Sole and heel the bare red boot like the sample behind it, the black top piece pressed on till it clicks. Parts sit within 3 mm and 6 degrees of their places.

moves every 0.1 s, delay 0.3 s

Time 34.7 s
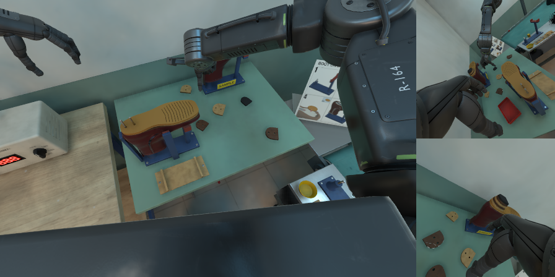C561 R490611371501600501515499599056t513493604i513586605m505537562r492534556l482533550e552537318 L409565331500600500416500445066t513500605i518421605m503421605r490421602l477421590e372526248 E495561

R527575513501505501500e494554498
R524570510e496558495
R519558507501503500500
R515544504
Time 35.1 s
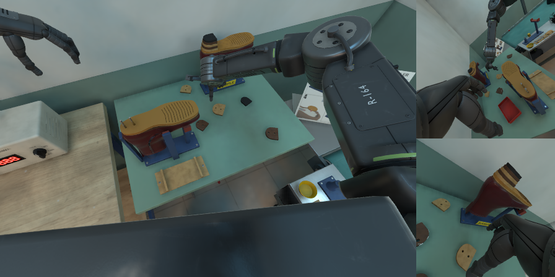C561 R501634378501600501523499597056t513493604i513586605m505537562r492534556l482533550e552551319 L409565331500600500416500445066t513500605i518421605m503421605r490421602l477421590e372526247 E495561

R510530502e496530493
R506520500e498523494
R504512500
hold
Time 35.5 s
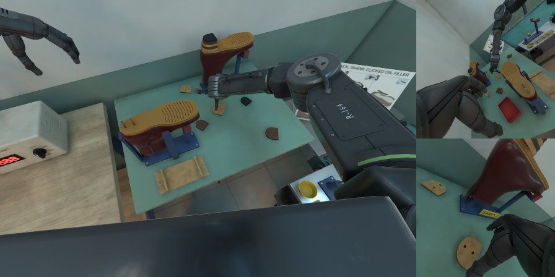C561 R506652381501600501527499596056t513493604i513586605m505537562r492534556l482533550e550566318 L409565331500600500416500445066t513500605i518421605m503421605r490421602l477421590e372526247 E495561

hold
hold
hold
hold
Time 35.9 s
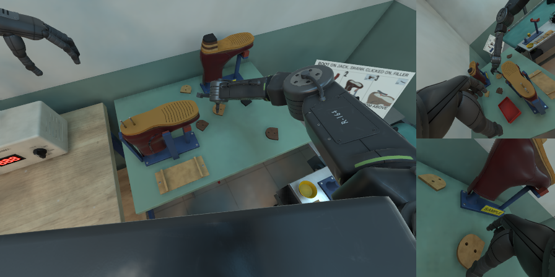C561 R508656382501600501527498596056t513493604i513586605m505537562r492534556l482533550e550572316 L409565331500600500416500445066t513500605i518421605m503421605r490421602l477421590e372526248 E495561

hold
R501499498
hold
R501499498
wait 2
Rm500500501
Rt500499500i502501500m499501510
Rt500498500i505502500m499510528
Rt500497499i506503499m499535539
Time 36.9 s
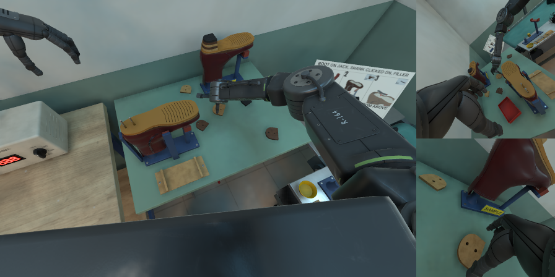C561 R507656382501600502527498596056t513493604i513586605m505537562r492534556l482533550e550572316 L409565331500600500416500445066t513500605i518421605m503421605r490421602l477421590e372526248 E495561

Ri505503499m501546532
Rm501539515
Rm501522502
Rm500512500
